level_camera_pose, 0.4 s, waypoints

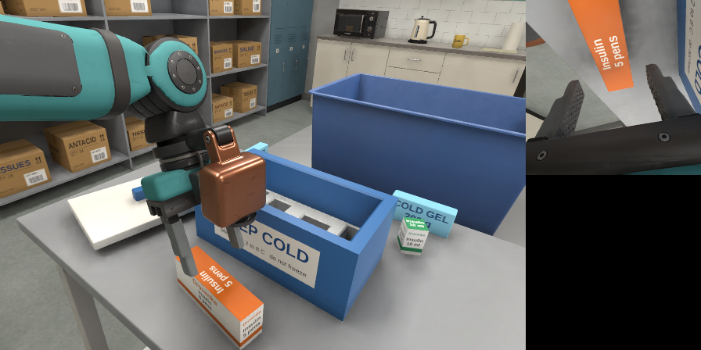R -54 293 323, 28 92 -28, 71 0 70, 66. Camera 399, 2 48 88, 100 -4 0
R487573331528592472571500570066

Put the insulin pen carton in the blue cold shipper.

R486585331528591471571500570066
